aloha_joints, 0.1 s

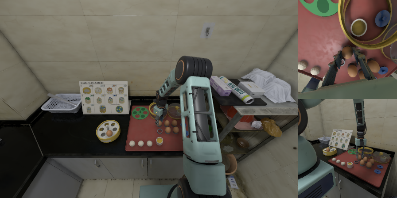R joints 4 50 11 97 -15 35 -29, 544 35 48, -1 0 -100, 69 -72 0, 40. Torso joints 384. Base. Camera 4 133 763, 75 -2 -66, -2 -100 0
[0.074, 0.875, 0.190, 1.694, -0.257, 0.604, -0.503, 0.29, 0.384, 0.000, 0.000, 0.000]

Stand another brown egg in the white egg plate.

[0.077, 0.855, 0.194, 1.700, -0.254, 0.617, -0.504, 0.27, 0.384, 0.000, 0.000, 0.000]
